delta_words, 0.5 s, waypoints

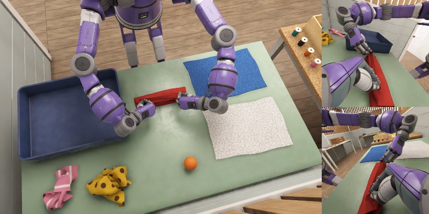R -72 967 411, -17 71 68, 98 5 20, 0, tips 14 36 123, 21 46 124, 4 45 125, -13 47 122. L 109 971 453, -17 71 69, 96 -5 29, 0, tips 12 -42 125, 20 -50 125, 3 -50 127, -12 -47 122. Base. Camera 1040, 1 93 37, 100 -1 0

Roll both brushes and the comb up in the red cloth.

Rt504529487i497483491m501492495r500500500 L right 0t507467483i499518491m503513493r500500500 B500500500
